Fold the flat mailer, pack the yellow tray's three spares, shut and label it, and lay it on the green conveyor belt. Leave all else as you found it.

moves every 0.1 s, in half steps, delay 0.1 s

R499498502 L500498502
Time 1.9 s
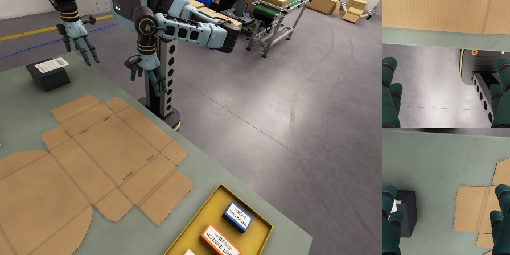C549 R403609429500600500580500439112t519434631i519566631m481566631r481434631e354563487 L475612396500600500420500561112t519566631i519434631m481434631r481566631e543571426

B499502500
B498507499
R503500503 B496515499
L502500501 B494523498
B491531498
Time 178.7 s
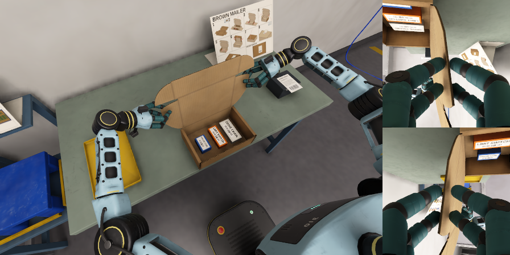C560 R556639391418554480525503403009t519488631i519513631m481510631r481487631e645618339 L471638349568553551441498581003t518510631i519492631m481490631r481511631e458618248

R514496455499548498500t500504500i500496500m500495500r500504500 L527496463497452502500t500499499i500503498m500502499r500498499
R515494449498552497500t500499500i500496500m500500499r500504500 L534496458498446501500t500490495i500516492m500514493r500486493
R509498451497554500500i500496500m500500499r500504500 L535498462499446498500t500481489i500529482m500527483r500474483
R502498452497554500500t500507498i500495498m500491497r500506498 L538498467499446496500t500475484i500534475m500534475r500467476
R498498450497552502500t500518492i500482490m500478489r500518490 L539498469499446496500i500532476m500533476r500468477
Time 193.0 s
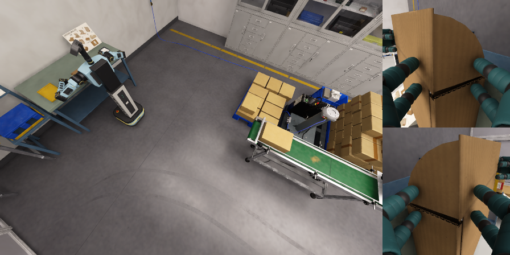C565 R157859651458553426472415454064t518460631i519540631m481540631r481459631e256827687 L123859594545554571473584454063t518540631i519461631m481460631r481540631e133817487

R502502498r500502500
Lt500500501
Rt501500500r500502500
hold
Rt501500499 Lr500498500
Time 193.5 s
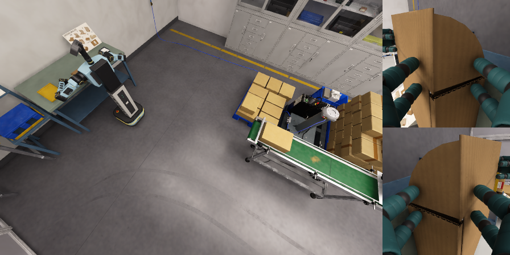C565 R157859651458553427472415455063t518460632i519540631m481540631r481460631e256834682 L123859594545554571473584454063t519540631i519461631m481460631r481540631e133817487

hold
Le506516504
Re496508494 Le516538507
Le527558511
Rr500502499 Lt500500499r500498501e535570516
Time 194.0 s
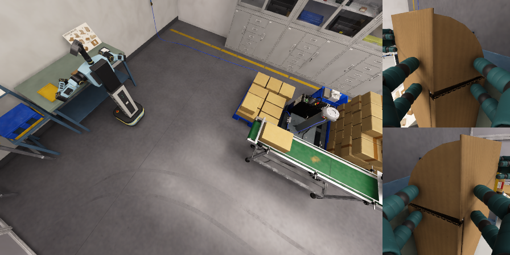C565 R157859651458553427472415455064t519460631i519540631m481540631r481460631e256834682 L123859594545554571473584454063t518540632i519461631m481460631r481540631e134819488

Le541578524
Le548584532
Rt500500501r500501500 Le550584540
Le540564536
Rt499500501
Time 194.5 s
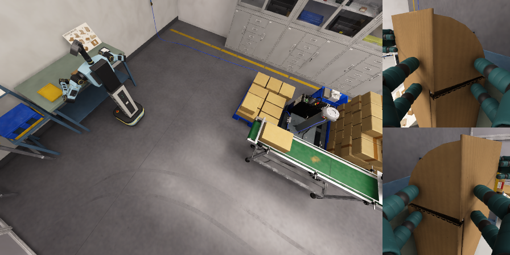C565 R157859651458553427472415455064t519460631i519540631m481540631r481460630e256834682 L123859594545553571473585454064t519540631i519460631m481460631r481540631e142834492

hold
Lt500500501
Rr500502501
Lr500498500
hold
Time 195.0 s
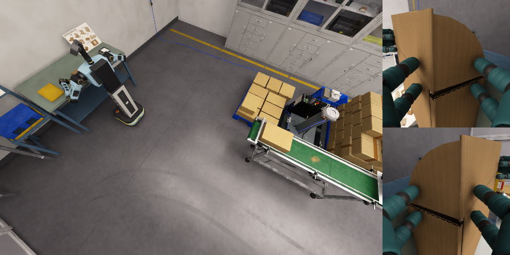C565 R157859651458553427472415455064t518460632i519540631m481540631r481460631e256834682 L123859594545553572473584454064t519540631i519461631m481460631r481540632e145839495

Rt500500499
R500500500500500502500 L502502504502500500500t500499500
R498502502502500506500t501500499 L500502506504500504500r500498500
R498502502507500514500 L498502506509500512500
R496504502511500519500 L498504506511500519500
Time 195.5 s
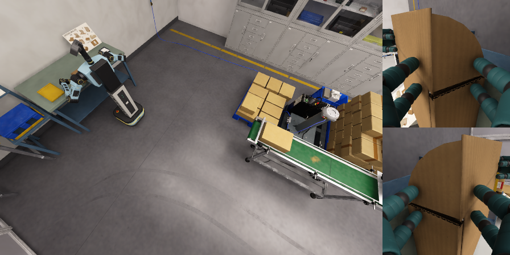C565 R157860652457553427473415454064t519460631i519540631m481540631r481460631e256834682 L123860594544553572472585455063t519540631i519461631m481460631r481540631e145839495

R494504502515500525500 L496504506515500523500r500498500
R494504502515500525500t500500501 L496504506515500525500
R494504502515500523500r500502500 L496504506515500525500
R494504500513500521500 L496504504513500521500t500500499
R496504500509502518500 L498504504511498517500
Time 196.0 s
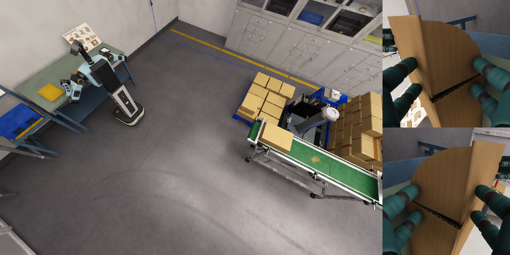C565 R156860652449553432487417445065t519460631i519541631m481540631r481460631e259835680 L122860595536552577458583463065t519539631i519459631m481460631r481540631e148840493

R496504500507504516500i500498501 L500504504509496514500t500501499
R498504498503506510500i500497501 L502504504506492508500i500503500
R500504496500510508500t499501500i500496501 L504502504504490504500i500504500
R500504494500512506500i500498501 L504502504504490502500t500500501i500505501
R500504494500512504500t500503499i500493500m500495499r500506499 L504504504504488502500i500506501
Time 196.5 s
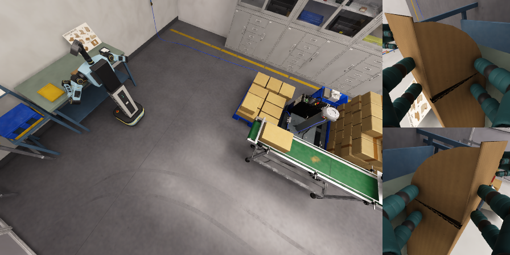C565 R155860653441550436492418443068t519460631i519544631m481540631r481460631e263835678 L121861595529550582454582466068t519540630i519457631m481460631r481540631e152840491

R500504494500512504500t500506499i500489500m500491499r500509499 L506504504504488502500i500507501
R500504494498512504500 L506504504504488502500i500508500
R500504494498512504500t500504500 L506504504504488502500
R500504494498512504500t500501500i500491500m500496500r500505500 L506504504504488500500i500509500
R500506494498512504500t500499500i500494500m500498500r500503500 L506504504502488500500t500499500i500509500
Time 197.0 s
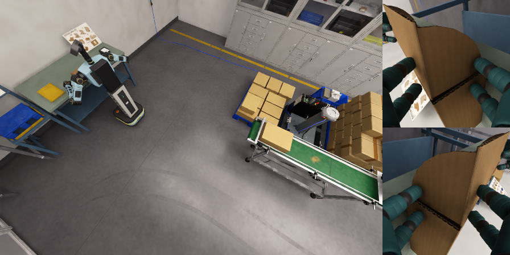C565 R155861652435547441489417445063t518464630i519543631m481536631r481462631e267835676 L122861596521547586457583465067t518541631i519458631m481460631r481540631e156841488

R500506494500508504500t500498500i500496500m500500501r500502500 L504504504502492502500
R496504496504496502500i500497500m500501500r500501500 L500504504500504504500i500509501
R494504500508484502500i500498500m500502500r500500501 L496504504496516508500i500509501
R492504504510478499500t500498501 L492504504495522510500i500510501
R494502504510478499500m500502500r500499500 L492502504495520510500
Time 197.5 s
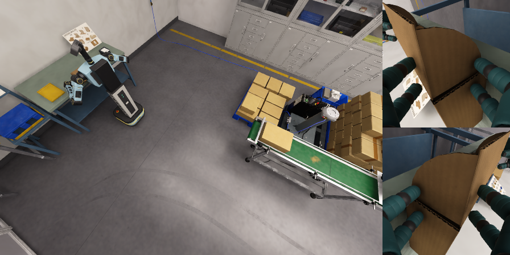C565 R155861652435547441492418443066t518462630i519544630m481537631r481461631e267835676 L122861596522547586454582466067t518540631i519457631m481460631r481540631e157841488

R504502498508486498500i500495501m500502500r500499500 L494502504496514506500i500512500
R514500491506492498500i500493501m500502500 Li500514500
R521498489504496496500i500492501 L500504502i500515500
R523498487504498496500i500491501 Li500516499
R525498487504500494500i500491500 Li500516499r500498500
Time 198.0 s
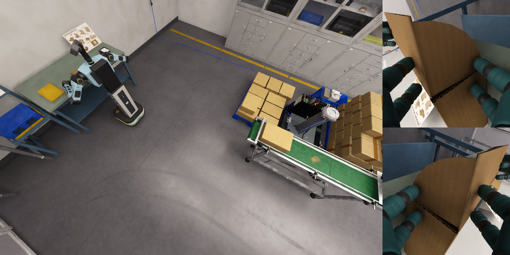C565 R157861652440551438495421439067t518460631i519543631m481540631r481459631e265835678 L121861596527549583450581469068t518540631i519456631m481460631r481540631e153841490

R523500487504500494500 Li500517499
R521504487504500494500 Li500518499
R517506489504500496500i500495500
Li500518498
R506504496 Li500518498
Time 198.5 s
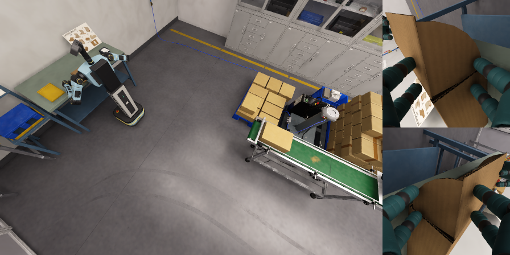C565 R161861649442555440492422437063t518460631i519539631m481540631r481460631e269831679 L121861596527549583450581469066t518540631i519457631m481460631r481540631e153841490

Li500519498
hold
R500502498502500500500i500497500 Li500519498
hold
hold
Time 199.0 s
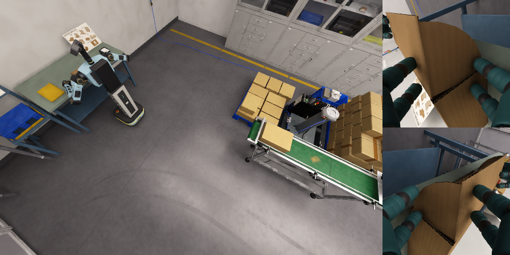C565 R162861649442555440491423437062t518460631i519539631m481540631r481460631e270831678 L121861596526549583450580468065t518540631i519458631m481460631r481540631e153841490

R500500500i500498500 Li500519498r500497501
L496494500492500498500i500520498
L484470499471498487500
L472446499453494476500i500519497
Ri500499500 L462426504440488471500
L461418516445480475500i500501500r500501500
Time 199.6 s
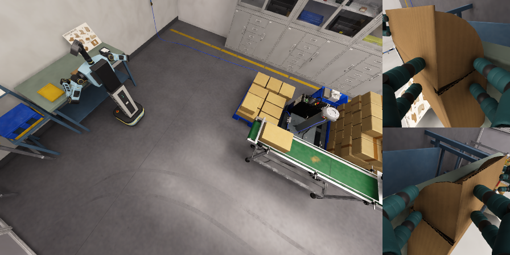C565 R162861649442556440491423437063t518460631i519539631m481540631r481460631e270831679 L119857596529557577455579458052t518540631i519472630m481460631r481539632e147838492

L462414538459468484500i500487502
L465416560474456495500i500484502
L464422580482448501500
L461436592488438503500
L455458606492428502500
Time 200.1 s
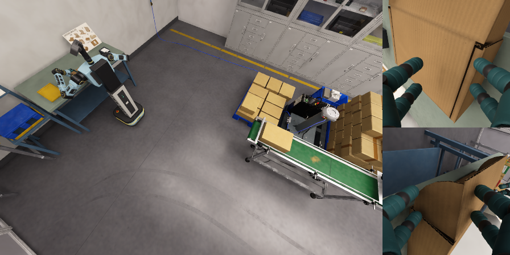C565 R162861649442556440491423437064t518460631i519540631m481540631r481460631e270831679 L111841604520575563479566428060t518540631i519464631m481460631r481539632e130831507

L454480616496418502500i500498500
Ri500497501 L452494623498412502500
L450500627498410502500
L448502627500410502500
Ri500496500 L450506625500412502500
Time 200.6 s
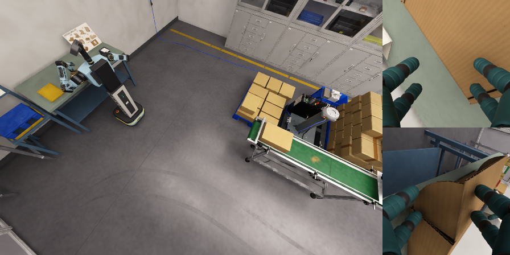C565 R162861649442556440491423437064t518460631i519541631m481540631r481460631e270831679 L099836629484579560522562424063t518540631i519460631m481460631r481539632e124829530

L454514618500418502500
L461526608500426504500
L470540590500438504500
R502504498504508500500i500495500 L485550565500454504500
R510510496512530499500 L502548530500472504500
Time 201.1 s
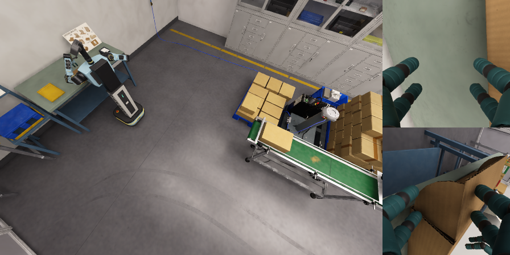C565 R162861649442555440491423437065t518460631i519541631m481540631r481460631e270831679 L088840653455580540560560448063t518540631i519460631m481460631r481539632e129822560

R515516489514548499500 L512538505
R515522473504554498500 L512524495502496502500
R510528461490550497500i500493500m500498500
R502532456480544493500i500493500
R496534456475536487500m500495501
